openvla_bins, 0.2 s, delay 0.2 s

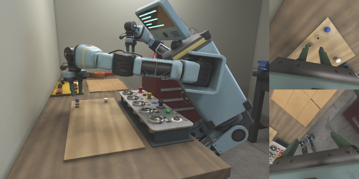R -31 -263 1407, 0 97 24, 30 -23 93, 110. L -309 20 986, 0 97 25, 65 -19 73, 35. Base. Camera 1152, 0 -97 -24

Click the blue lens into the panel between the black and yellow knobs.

128 128 128 128 128 128 255 128 128 128 128 128 128 81 135 111 128
